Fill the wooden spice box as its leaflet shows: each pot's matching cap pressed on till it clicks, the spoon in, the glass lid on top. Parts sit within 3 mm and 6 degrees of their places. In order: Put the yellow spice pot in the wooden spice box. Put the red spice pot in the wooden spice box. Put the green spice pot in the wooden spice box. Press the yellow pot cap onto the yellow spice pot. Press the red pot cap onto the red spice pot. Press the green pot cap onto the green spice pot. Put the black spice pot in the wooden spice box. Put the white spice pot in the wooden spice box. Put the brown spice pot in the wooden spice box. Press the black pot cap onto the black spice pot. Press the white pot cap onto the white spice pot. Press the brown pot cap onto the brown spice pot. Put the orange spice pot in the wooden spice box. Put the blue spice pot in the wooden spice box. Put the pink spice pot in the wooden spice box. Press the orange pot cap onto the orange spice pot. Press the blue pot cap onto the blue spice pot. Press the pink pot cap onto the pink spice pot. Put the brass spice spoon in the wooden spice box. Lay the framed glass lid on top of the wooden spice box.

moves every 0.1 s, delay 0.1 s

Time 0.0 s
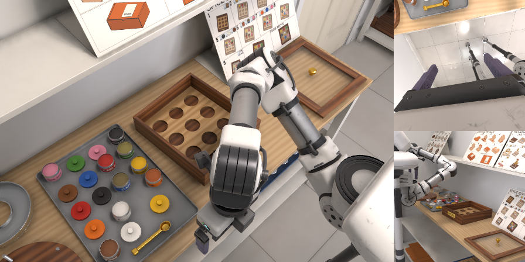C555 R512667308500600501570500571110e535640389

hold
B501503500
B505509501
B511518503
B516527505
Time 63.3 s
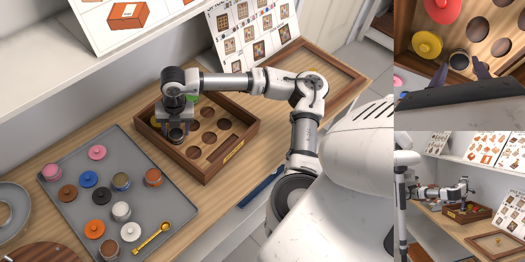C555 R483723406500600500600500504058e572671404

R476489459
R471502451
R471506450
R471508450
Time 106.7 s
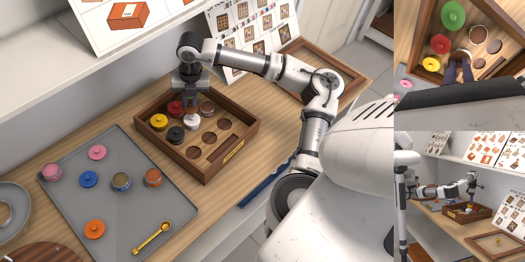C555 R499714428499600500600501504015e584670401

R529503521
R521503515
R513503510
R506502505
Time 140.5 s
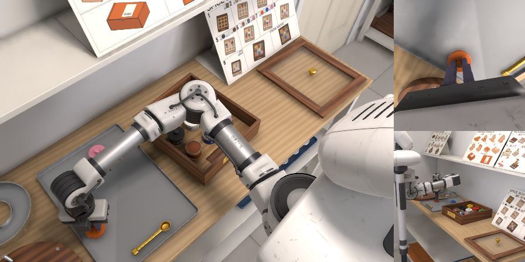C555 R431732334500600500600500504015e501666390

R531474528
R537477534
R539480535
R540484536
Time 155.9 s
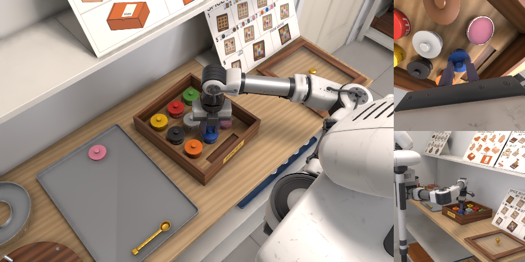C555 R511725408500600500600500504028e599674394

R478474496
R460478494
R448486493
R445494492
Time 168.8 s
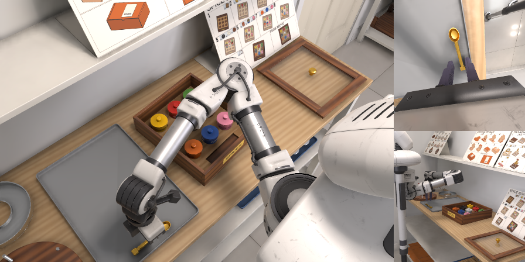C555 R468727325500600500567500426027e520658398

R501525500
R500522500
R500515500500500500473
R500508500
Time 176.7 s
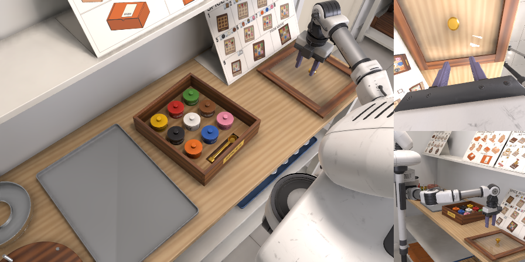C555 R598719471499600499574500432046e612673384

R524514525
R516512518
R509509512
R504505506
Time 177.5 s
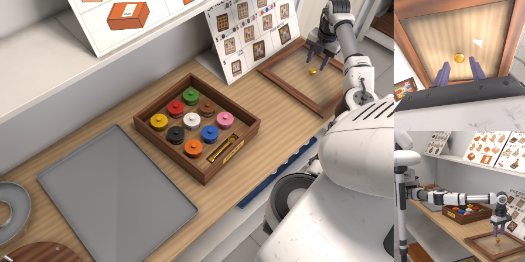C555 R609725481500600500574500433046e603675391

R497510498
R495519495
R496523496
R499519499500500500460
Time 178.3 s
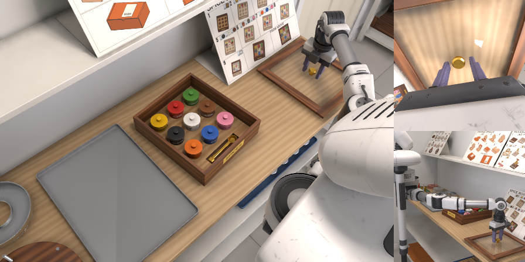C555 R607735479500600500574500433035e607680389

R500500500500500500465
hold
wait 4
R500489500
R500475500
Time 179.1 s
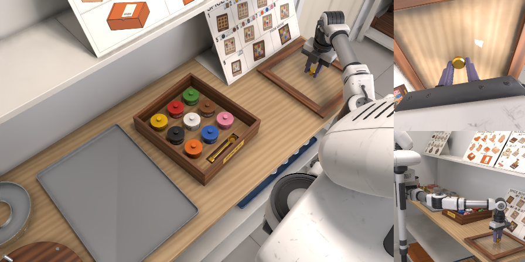C555 R607734479500600500574500433027e606680389

R498457499
R496445497
R489443494500499500500
R481447489500498500500
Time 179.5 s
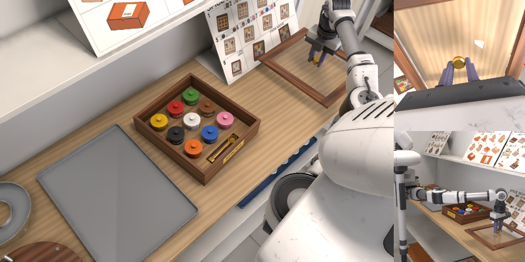C555 R605715478500600500574500433027e605670389

R472456484
R466463479
R460471476500499500500
R457477474500498500500
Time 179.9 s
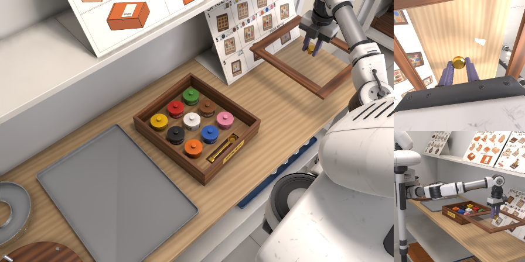C555 R592700470500600500575500434027e608663385

R454484473e507485488
R453488472e505484490
R453492472500498500500e503488493
R453494472e501493496
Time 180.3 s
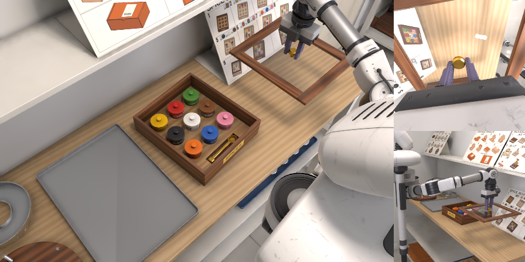C555 R572695459501600500576500435027e611657381

R453498472e499496499
R452500472499499501500e496496502
R452501473499498501500
R452503473
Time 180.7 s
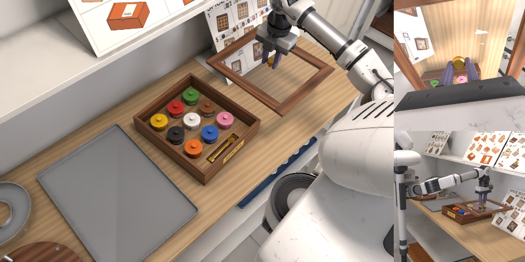C555 R553695448500600500577499436027e610656381

R452505472500498500500
R453507472
R453508473
R454510473500499501500
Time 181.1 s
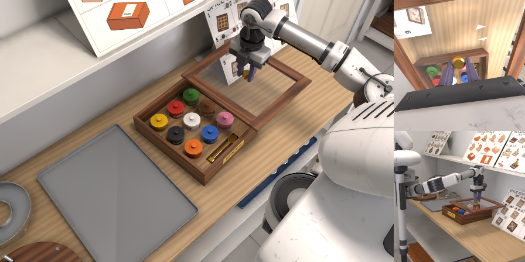C555 R533699437501600500578499437027e605655385

R454511473500498501500
R455513473e480508517
R455515474500499500500
R457517475500498500500
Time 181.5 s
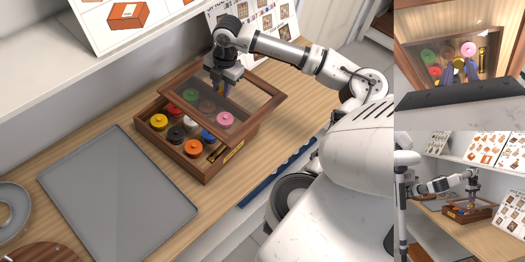C555 R514705426500600500579500438027e597657391

R464515478
R472513483
R481509489
R488506493499499500500
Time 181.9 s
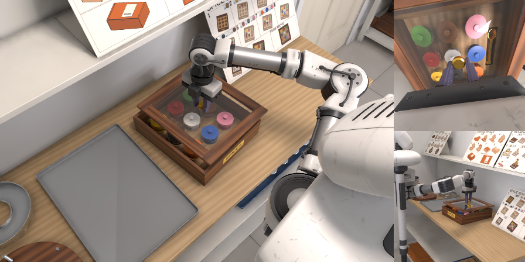C555 R502712418500600500580500439027e589658396

R495502496
hold
hold
hold
R500498500
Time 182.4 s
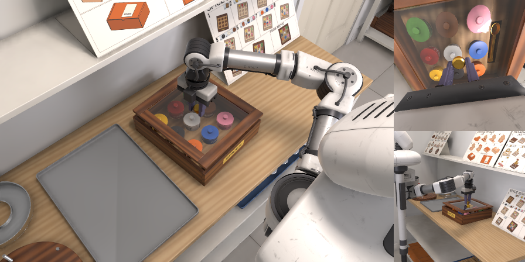C555 R500713417500600499580499440027e588659397

hold
hold
R500497500
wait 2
R500501498
R501504496500499500500
R501506497
R500505499499500500500
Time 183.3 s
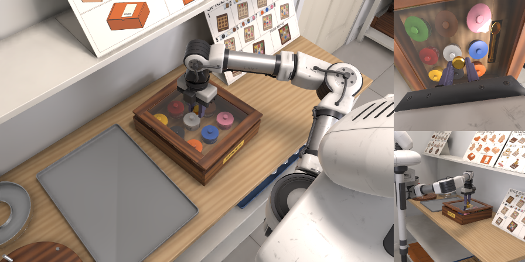C555 R500715416500600499581499441027e588660397

R500503501
R500501502
R500500503
R500500503
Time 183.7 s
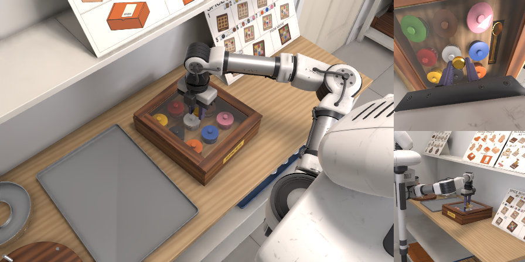C555 R500717417500600499580499441027e588661397

R500500502501500499500
R500501501
R500502500
R500503500501501500500
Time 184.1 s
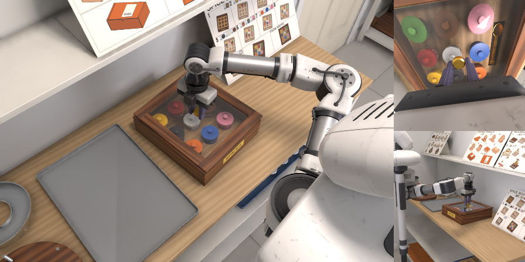C555 R500717417501600499581499441027e587661397

hold
hold
R500495499
R500488499
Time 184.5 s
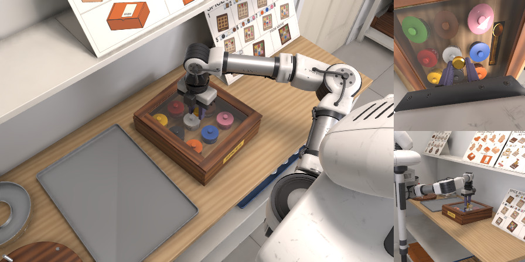C555 R500717417501600500581499441027e588660397

R500485499
R500486500
hold
R500495500
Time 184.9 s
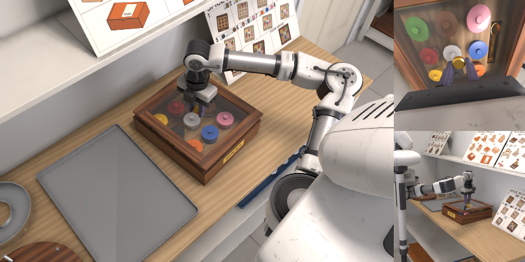C555 R500713417500600500580500440027e587659397

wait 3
R500498500
hold
hold
R500501498499499501500
R500505497498498501500
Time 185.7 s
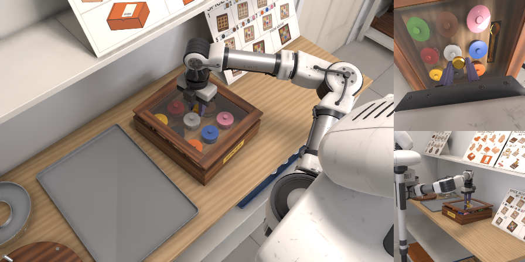C555 R500713417500600500580500440027e588659397

R500507497498499501500
R500505499498500500500
R500503501
R500500503500500500500
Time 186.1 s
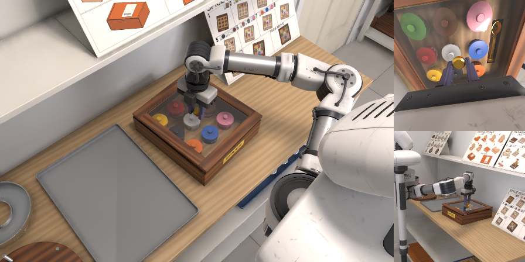C555 R500716416499600496581498442027e588661397

R501500504
R502500504
R502501504
R502501503502501500500
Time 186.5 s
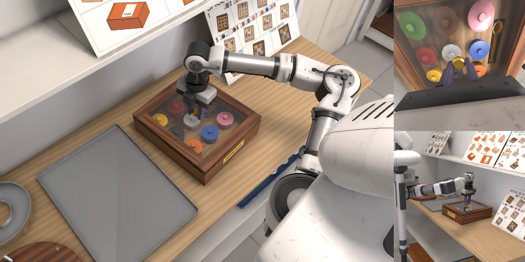C555 R499717416499600496581499442027e587662397

R502502503
R502501502502501500500
R502501502502501499500
hold
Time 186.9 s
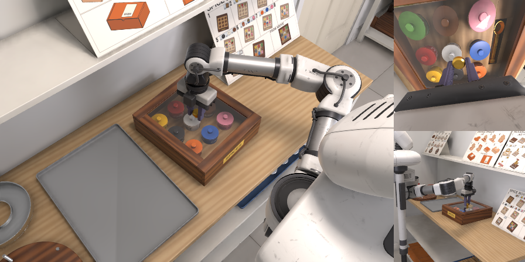C555 R500718416498600498581500442027e588662397

R502499502
hold
R502501502501501500517
hold
hold
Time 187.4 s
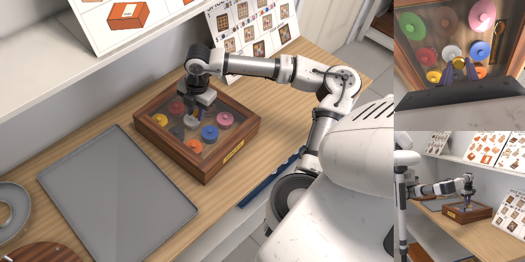C555 R500718417499600499581500442036e588662397

hold
R500499499
R501491498
R502481496
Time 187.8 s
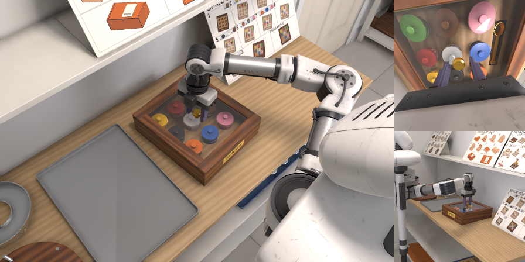C555 R500717417499600499581500441044e588661397

R506471489
R510466481
R513464476
R513464475499500500540
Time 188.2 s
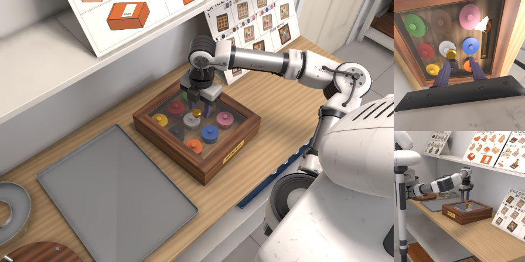C555 R504703410499600499581501441044e592655393

R514464474499500499540
R514466474499499499540
R512471477500499500540
R510478481500500500540
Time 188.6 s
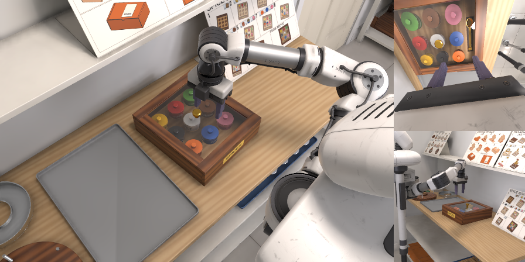C555 R509689400499600499581500442076e597649387

R508487485499500500534
R506493489
hold
hold
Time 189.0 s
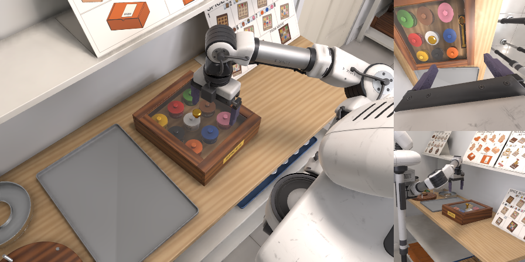C555 R512685395499600499581500442110e599647385

R500500500
hold
R500500500
hold
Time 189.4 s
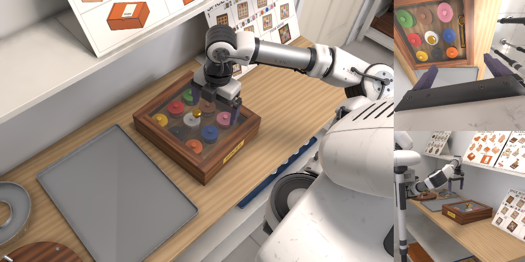C555 R512685395499600498581500442110e599647385

hold
hold
hold
hold
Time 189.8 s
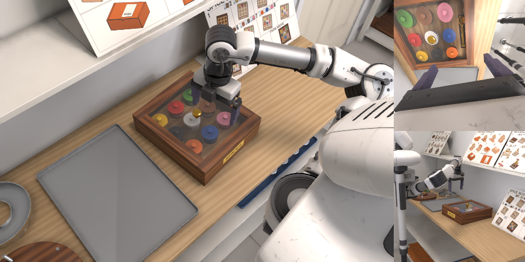C555 R512685395499600498581500442110e599647385

done
